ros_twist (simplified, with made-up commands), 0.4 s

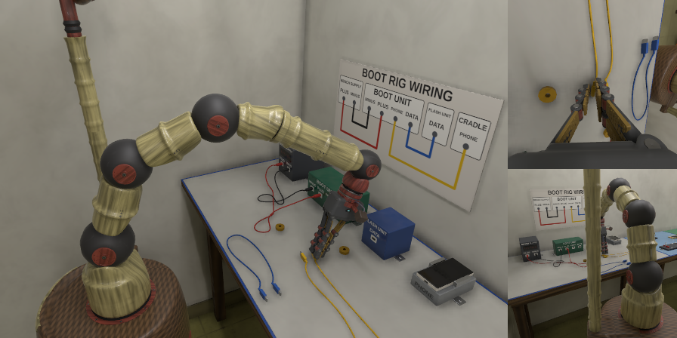R 587 97 852, -39 -13 -91, -86 -29 41, 12. Base. Camera 413 -717 1529, -1 89 -45, 100 0 -2

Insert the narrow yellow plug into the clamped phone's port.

twist: {linear: {x: 0.002, y: -0.006, z: -0.002}, angular: {x: -0.01, y: 0.00, z: -0.35}}
gripper: {position: 0.012}
cmd_vel: {linear: {x: 0.000, y: 0.000}, angular: {z: 0.000}}
